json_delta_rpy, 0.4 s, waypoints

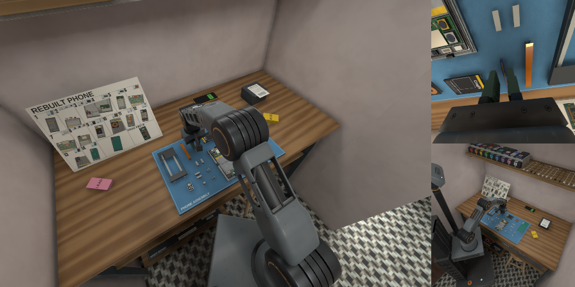R 479 358 53, 0 0 -100, -65 76 0, 17. Base. Head 10 53. Camera 13 179 696, 60 10 -80, 17 -99 0

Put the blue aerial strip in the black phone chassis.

{"arm": {"position": {"x": -0.3, "y": 0.4, "z": -20.9}, "rotation": {"roll": 0.0, "pitch": -0.1, "yaw": 0.5}}}
